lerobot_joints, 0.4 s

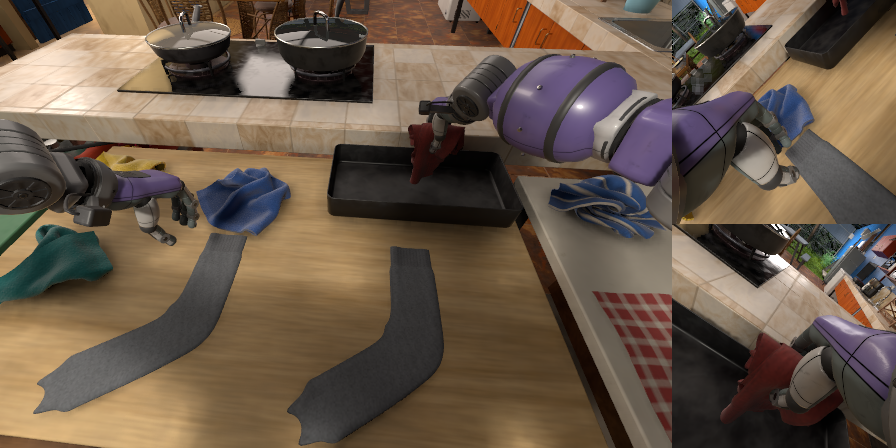R joints 110 31 -94 58 -123 44 -133, 745 -216 927, 15 -1 -99, 99 -6 15, 21, tips 15 28 124, 21 64 125, 4 63 125, -13 59 122. L joints 130 75 -118 119 68 -42 31, 482 260 932, -1 0 -100, -92 39 1, 26, tips 15 -26 124, 21 -67 125, 4 -67 125, -13 -68 122. Torso joints 425. Base. Head 0 49. Camera 167 0 1304, 66 0 -75, 0 -100 0
{"right_j1.pos": 109.7, "right_j2.pos": 30.9, "right_j3.pos": -94.1, "right_j4.pos": 58.0, "right_j5.pos": -122.8, "right_j6.pos": 44.2, "right_j7.pos": -133.1, "right_grip.pos": 22, "right_thumb_x.pos": 14.7, "right_thumb_y.pos": 27.8, "right_thumb_z.pos": 124.1, "right_index_x.pos": 20.8, "right_index_y.pos": 64.2, "right_index_z.pos": 125.4, "right_middle_x.pos": 3.9, "right_middle_y.pos": 63.4, "right_middle_z.pos": 124.8, "right_ring_x.pos": -12.8, "right_ring_y.pos": 59.1, "right_ring_z.pos": 122.0, "left_j1.pos": 130.4, "left_j2.pos": 74.8, "left_j3.pos": -117.7, "left_j4.pos": 119.2, "left_j5.pos": 67.8, "left_j6.pos": -42.5, "left_j7.pos": 30.8, "left_grip.pos": 27, "left_thumb_x.pos": 14.9, "left_thumb_y.pos": -26.3, "left_thumb_z.pos": 124.3, "left_index_x.pos": 20.8, "left_index_y.pos": -67.4, "left_index_z.pos": 125.4, "left_middle_x.pos": 3.6, "left_middle_y.pos": -66.7, "left_middle_z.pos": 125.4, "left_ring_x.pos": -12.7, "left_ring_y.pos": -67.6, "left_ring_z.pos": 121.9, "t1.pos": 425.2, "forward.pos": 0.0, "left.pos": 0.0, "turn_left.pos": 0.0, "pan.pos": 0.1, "tilt.pos": 48.7}

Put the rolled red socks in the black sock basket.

{"right_j1.pos": 109.2, "right_j2.pos": 29.7, "right_j3.pos": -94.0, "right_j4.pos": 55.5, "right_j5.pos": -122.7, "right_j6.pos": 42.8, "right_j7.pos": -134.0, "right_grip.pos": 21, "right_thumb_x.pos": 14.5, "right_thumb_y.pos": 28.4, "right_thumb_z.pos": 124.0, "right_index_x.pos": 20.8, "right_index_y.pos": 63.8, "right_index_z.pos": 124.9, "right_middle_x.pos": 3.9, "right_middle_y.pos": 63.2, "right_middle_z.pos": 124.7, "right_ring_x.pos": -12.8, "right_ring_y.pos": 59.3, "right_ring_z.pos": 121.1, "left_j1.pos": 130.3, "left_j2.pos": 74.8, "left_j3.pos": -117.7, "left_j4.pos": 119.2, "left_j5.pos": 67.8, "left_j6.pos": -42.4, "left_j7.pos": 30.7, "left_grip.pos": 27, "left_thumb_x.pos": 14.9, "left_thumb_y.pos": -25.7, "left_thumb_z.pos": 124.1, "left_index_x.pos": 20.7, "left_index_y.pos": -66.7, "left_index_z.pos": 125.3, "left_middle_x.pos": 3.6, "left_middle_y.pos": -66.9, "left_middle_z.pos": 125.5, "left_ring_x.pos": -12.9, "left_ring_y.pos": -67.3, "left_ring_z.pos": 121.3, "t1.pos": 425.2, "forward.pos": -0.1, "left.pos": 0.0, "turn_left.pos": 0.0, "pan.pos": 0.1, "tilt.pos": 48.7}
